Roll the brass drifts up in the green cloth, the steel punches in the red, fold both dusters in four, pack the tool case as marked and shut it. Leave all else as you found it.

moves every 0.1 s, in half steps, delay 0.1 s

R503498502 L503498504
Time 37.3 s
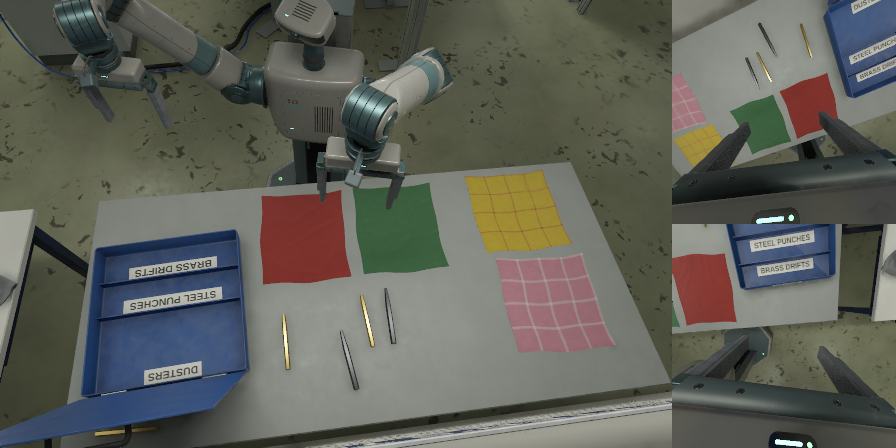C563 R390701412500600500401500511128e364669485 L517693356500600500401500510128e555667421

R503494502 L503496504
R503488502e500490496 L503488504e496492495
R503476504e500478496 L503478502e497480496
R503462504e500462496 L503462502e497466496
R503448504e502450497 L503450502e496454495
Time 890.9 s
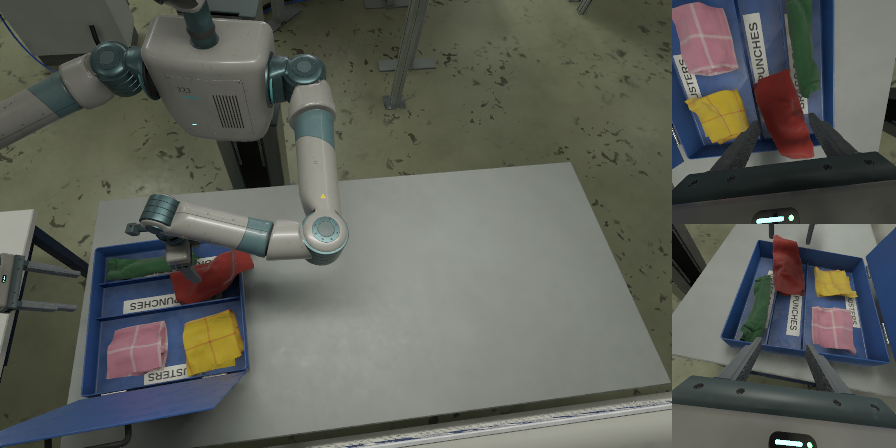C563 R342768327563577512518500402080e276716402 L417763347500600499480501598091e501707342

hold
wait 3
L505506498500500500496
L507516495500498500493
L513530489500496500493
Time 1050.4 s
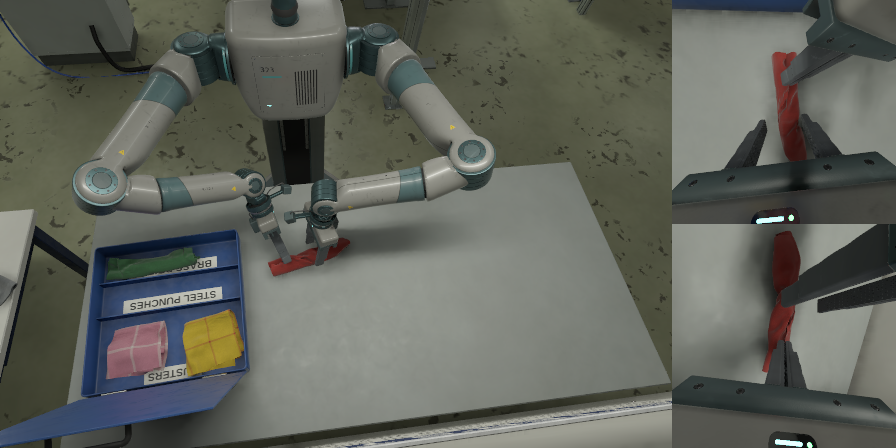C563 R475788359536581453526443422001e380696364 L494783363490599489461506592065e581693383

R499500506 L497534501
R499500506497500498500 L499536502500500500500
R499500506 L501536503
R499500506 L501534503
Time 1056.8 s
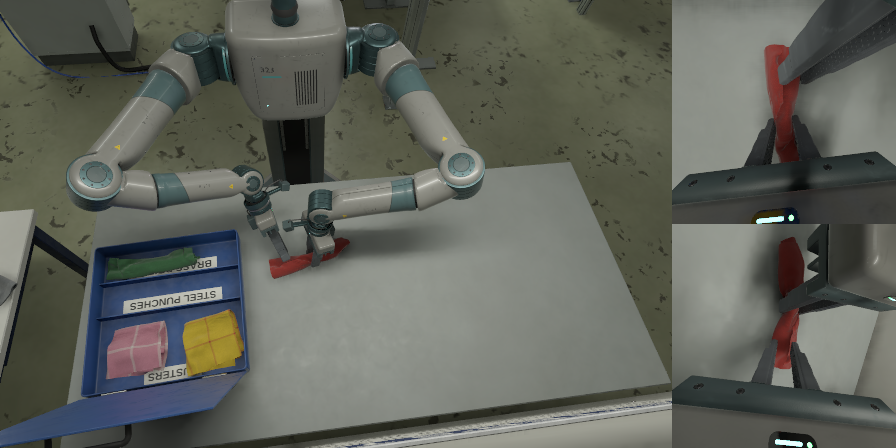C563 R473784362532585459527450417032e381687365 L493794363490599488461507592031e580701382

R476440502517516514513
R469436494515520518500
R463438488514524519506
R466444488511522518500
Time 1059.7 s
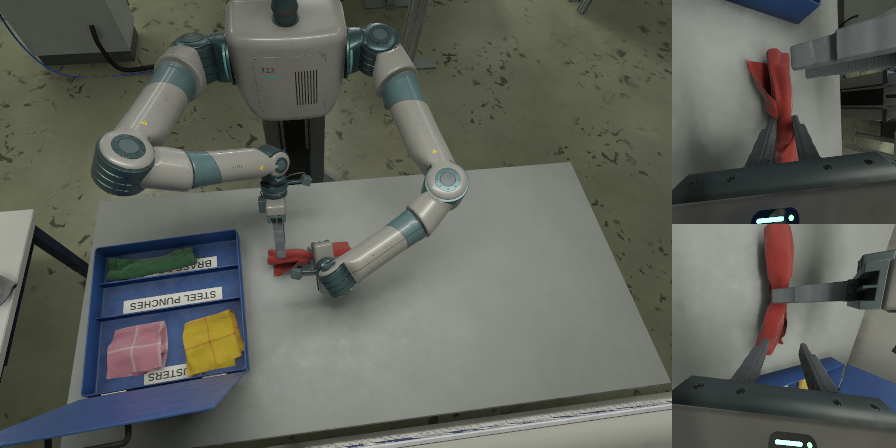C563 R474773362506583445510444418060e412673361 L493785364476576560486436576029e569715379

R559520530462500495500 L498488503541508509500
R552516527466500495500 L498488503535508508500
R540512522473498494500 L498490503527506506500
R526506515 L498492503517504503500
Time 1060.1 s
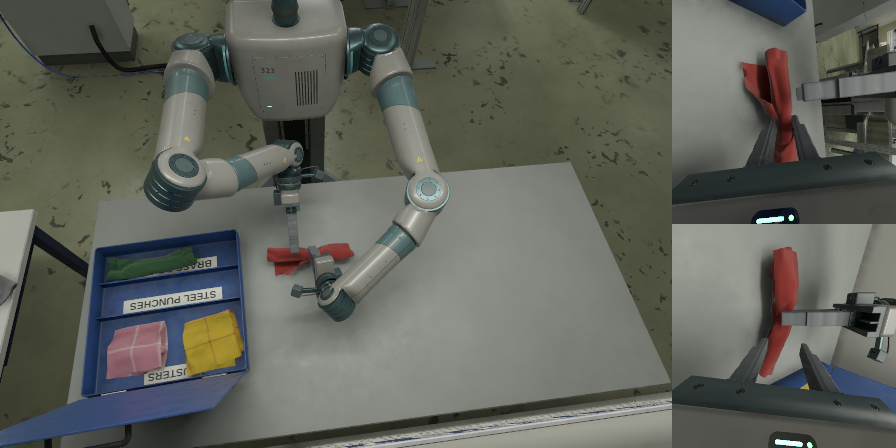C563 R482777366508571430509430429059e432684360 L493784364476561575492421561028e560720377

L500494504509502500490
R504500505496500500500
L499496502502500501500
hold
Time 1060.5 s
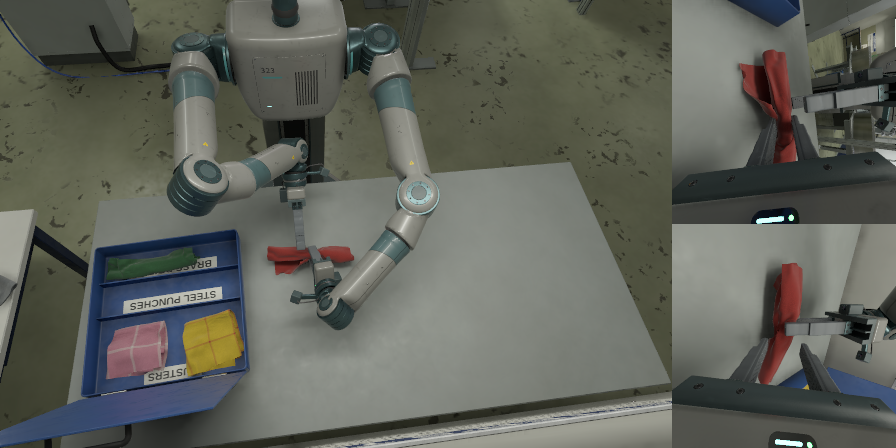C563 R485777367509567426508426433059e436686361 L493783364476557579493418557028e558721377

hold
hold
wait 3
R498498503
hold
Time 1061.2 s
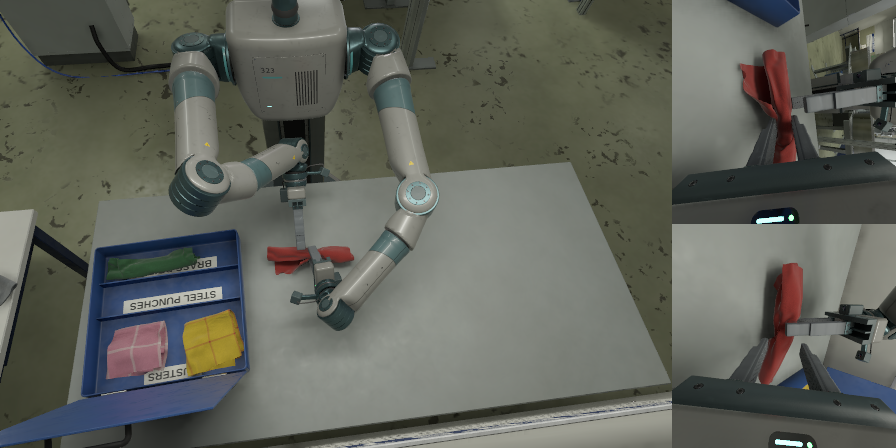C563 R485777367509567426508426434059e436686361 L493783364476556579493418556028e557722377

hold
R498510499
R499522493
R501530482
R501532473
R503530470
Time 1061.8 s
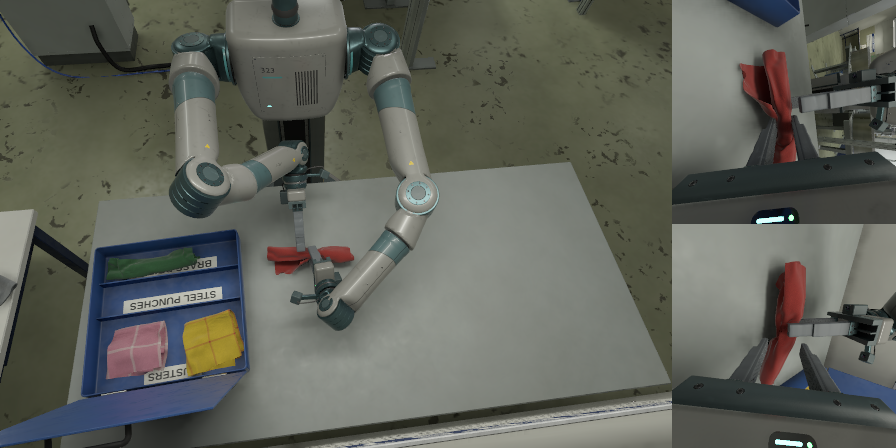C563 R485781366509567426508426434059e435689360 L493783364476556579493418557028e557722377

R502528471501500498492
R503524474
R503516479500500500490 L501496503500500500491
R501508487 L501498503500500500491
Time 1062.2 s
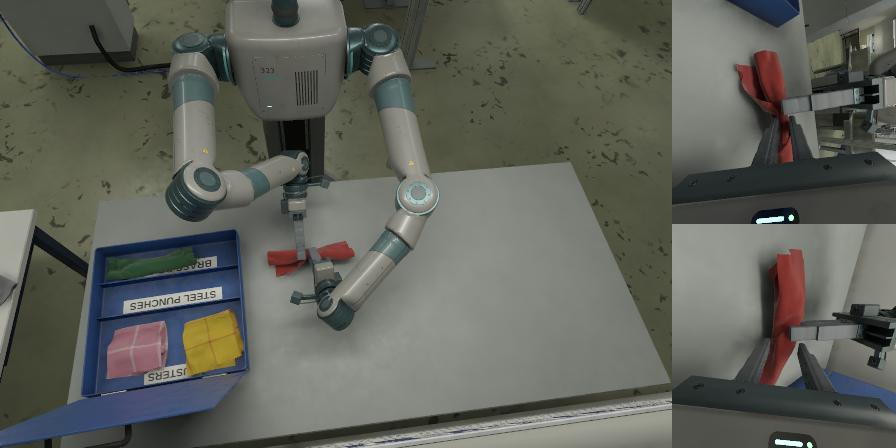C563 R485785361509567427508426433042e433691360 L493783364476556579493418557017e558722377

Re494496499 L500500504500500500491
hold
hold
hold
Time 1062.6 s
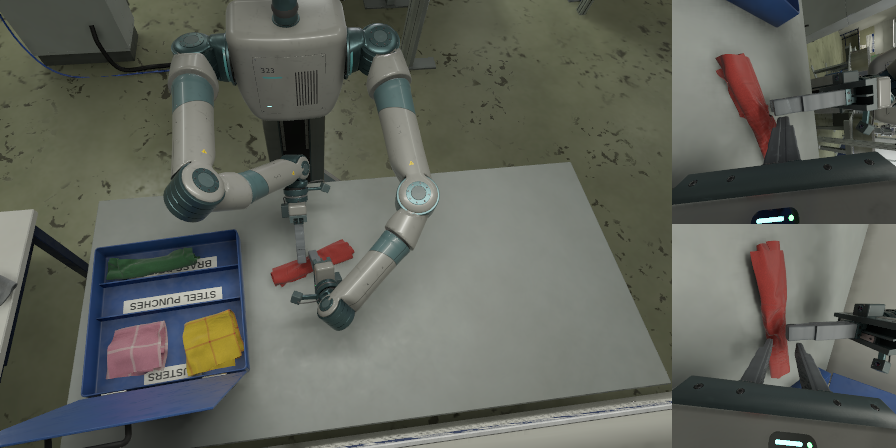C563 R485786359509567426508426433042e433691360 L493783364476556579493418556000e558722377

hold
hold
hold
hold
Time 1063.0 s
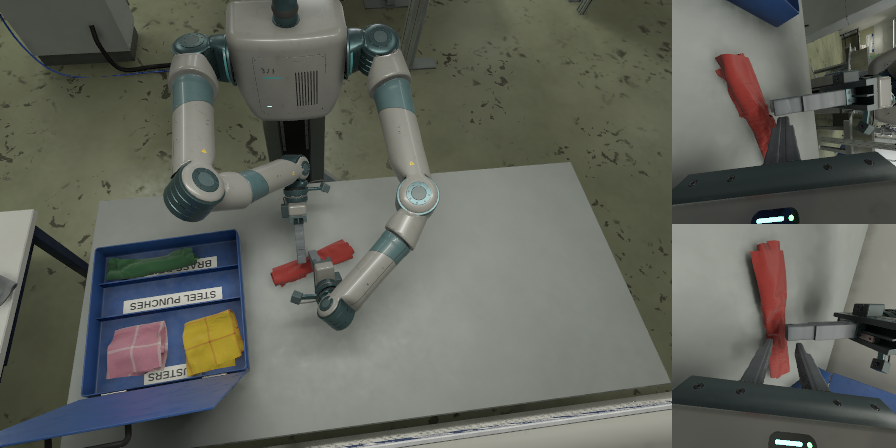C563 R485786359509567426508426433042e433691360 L493783364476556579493418556000e558722377

hold
R496490503503500499472 L506492501496500500510
R492482502506500501495 L512486500492500498511
R486470504511500501500 L522478498488500498500
R482462504515500502515 L529472498481500496519
